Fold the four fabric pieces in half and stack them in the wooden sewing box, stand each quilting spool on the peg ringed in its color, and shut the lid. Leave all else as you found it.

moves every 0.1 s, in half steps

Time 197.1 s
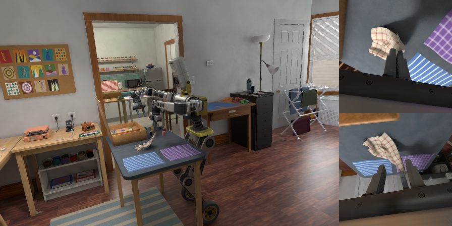C512 R433596683530584456583500556040e442551775 L460613643481598508560518422002e513562580

R492502492492488494500 L492454500492530498500
R492504490492488494500 L494456500494530498500
R494504490494490494500 L494456500494530498500
R496502488492490494500 L494456500494530498500
R496504486492488494500 L494456500494528498500
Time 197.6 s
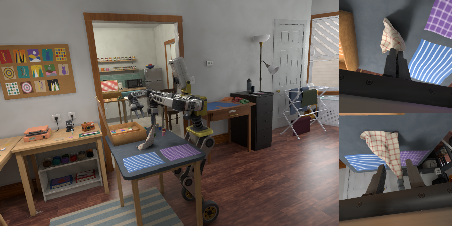C512 R432597681540579453576500565040e440555772 L458600643485599507535512407002e510556583

R496506484492488494500 L496456502494530498500
R498504482492488494500 L498456500494530496500
R498504482494488494500 L496456500494530498500
R498506482494490494500 L496456500494530498500
R498506480492490492500 L500454500494530498500e494472514
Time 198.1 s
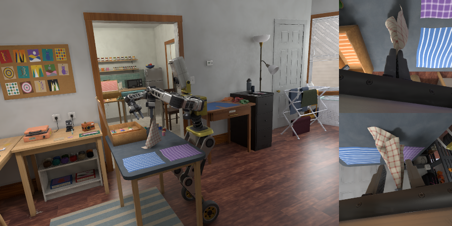C512 R431598676550573453568500573040e437559765 L457588643489599505507506400002e507551586

R498504478492486492500 L502452500494530496500
R498506476494484492500 L504452498494530496500
R501506470494484492500 L506452496496530494500
R503504466494484492500 L510452492496530494500e506470510
R505504464494484490500 L516452490496530494500e514462508
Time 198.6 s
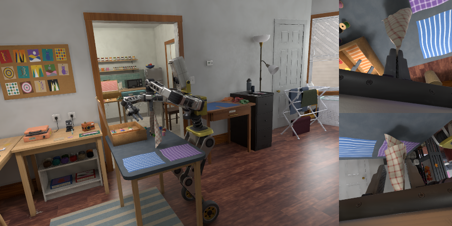C512 R431599668563565457557499582040e435564753 L459574642495600503478502402002e507544590

R507506460494484492500 L520450490496528496500e512466508
R507506460494486492500 L518454490496526496500e512468508
R505504464494488492500 L518460490496524496500e514468508
R505504472496490494500 L514468494498520496500e510478506
R504504480496492496500 L510478494498514496500e504488506
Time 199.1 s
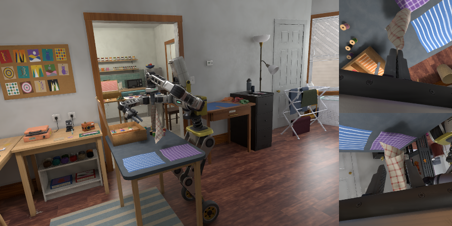C512 R432601658573558463545500589040e435568737 L464563640499600500455500410002e510536592

R502502490 L504490496
L502498500
hold
R500500500
hold
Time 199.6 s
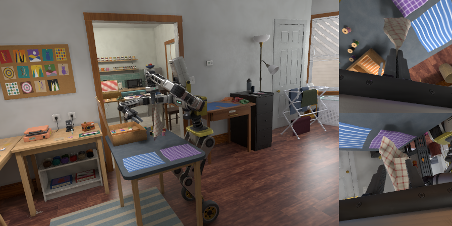C512 R433601657574557464544501590040e435569735 L464561640500600500453500412002e510535592

hold
hold
hold
hold
hold
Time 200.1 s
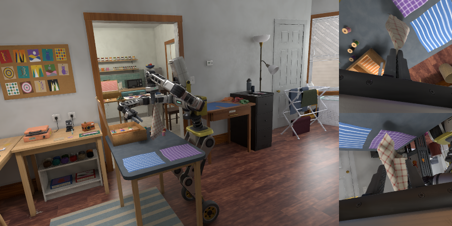C512 R433601657574557464544501590040e435568735 L464561640500600500453500412002e510535592

hold
hold
hold
hold
hold
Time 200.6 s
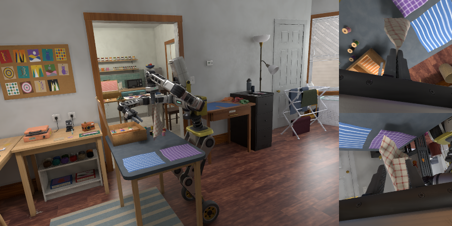C512 R433601657574557464544501590040e435568735 L464561640500600500453500412002e510535592

hold
hold
hold
hold
hold
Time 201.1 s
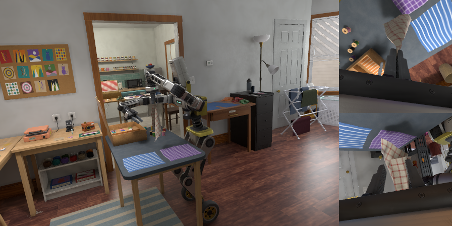C512 R433601657574557464544501590040e435569735 L464561640500600500453500412002e510535592

hold
hold
hold
hold
hold
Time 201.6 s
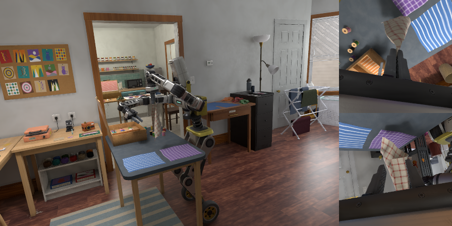C512 R433601657574557464544501590040e435569735 L464561640500600500453500412002e510535592

hold
hold
hold
hold
hold
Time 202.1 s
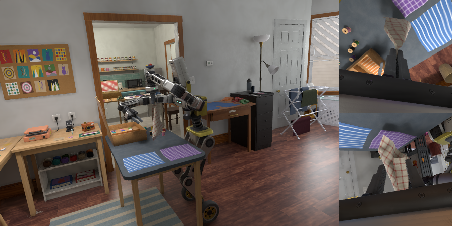C512 R433601657574557464544501590040e435568735 L464561640500600500453500412002e510535592

hold
hold
hold
hold
hold
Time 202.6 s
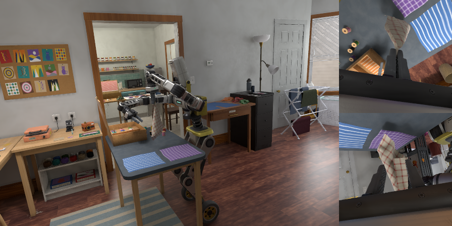C512 R433601657574557464544501590040e435569735 L464561640500600500453500412002e510535592

hold
hold
hold
hold
hold
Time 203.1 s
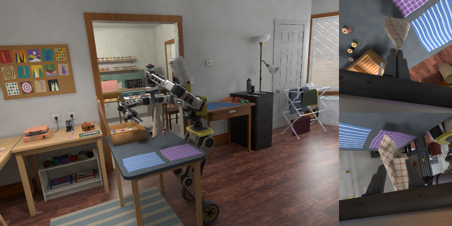C512 R433601657574557464544501590040e435568735 L464561640500600500453500412002e510535592

hold
hold
hold
hold
hold
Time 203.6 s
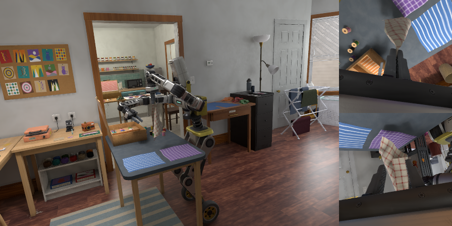C512 R433601657574557464544501590040e435569735 L464561640500600500453500412002e510535592

hold
hold
hold
R502500502500504500500 L498500500500496500500
R504500504500506500500 L498500498500492500500
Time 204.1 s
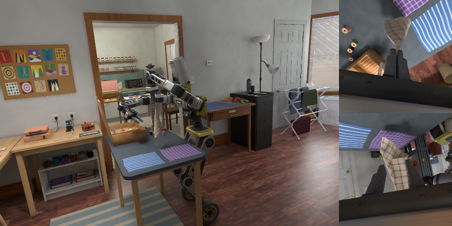C512 R433601657573557463545500589040e435568736 L464561639500600500454500411002e510535592

R506500508500510500500 L498498498500486500500
R508500508500514500500 L498498496500480500500
R510500512500516500500 L496500496500476500500e512486500
R512500514500516498500 L496500496500474500500e518478502
R514500514498518498500 L498500496500474500500
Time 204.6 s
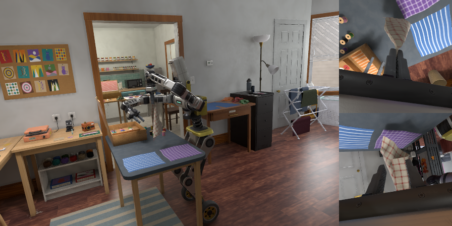C512 R435601660568557454556500583040e434568748 L463561639500600500472500404002e512532592

R512500512498518500500e503490550 L496500494500474500500
R512500512500518500500 L496500494500474500500
R512500512500518498500 L496500496500474500500e506490502
R512500514498518498500 L496500496500474502500
R512500514498518500500 L496500496500474502500
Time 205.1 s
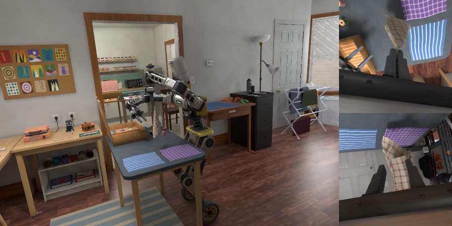C512 R439601664559556442570501572040e436566761 L462561637500600500497500400002e514530593

R512500512500516500500 L498500494500472500500
R514500512500516500500 L496500494500472500500
R514500514500518498500 L496500496500474500500
R512500514500518498500 L496500496500474500500
R512500512498518500500 L496500496500474500500
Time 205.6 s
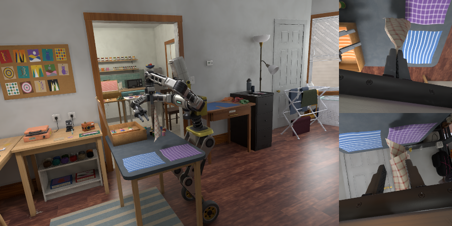C512 R442601667549555432581500559040e439566773 L461561636499600500523500403002e515530593

R512500512498518500500 L496500494500474500500e506490504
R512500514500518500500 L496500496500474500500
R514500514500516498500 L498498496500474500500
R514500512498516498500 L498500496500474500500
R512500512498518500500 L496500496500474500500
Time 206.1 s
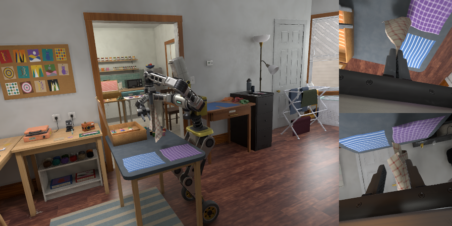C512 R446601671538554425589500546040e443564782 L461561635499600500545500411002e516528593

R512500512500516500500 L496500496500476500500
R510500510500514498500 L498500496500478500500
R508500508500510498500 L498500496500482500500
R506500506500508500500 L498500498500488500500
hold
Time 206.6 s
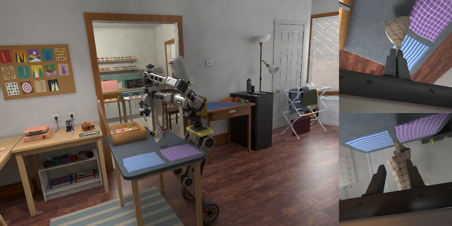C512 R449601674528553420594500533040e447563788 L460561634499600500562500422002e516528593

hold
hold
hold
hold
hold
hold
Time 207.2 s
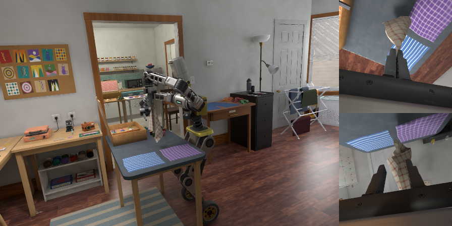C512 R449601674527554420595500533040e447562788 L460561634499600500563500422002e516528593

hold
hold
hold
hold
hold
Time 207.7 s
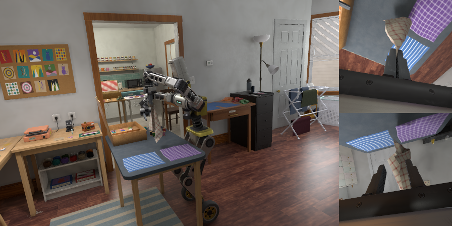C512 R449601674527554420595500533040e447562788 L460561634499600500563500422002e516528593

hold
hold
hold
hold
hold
hold
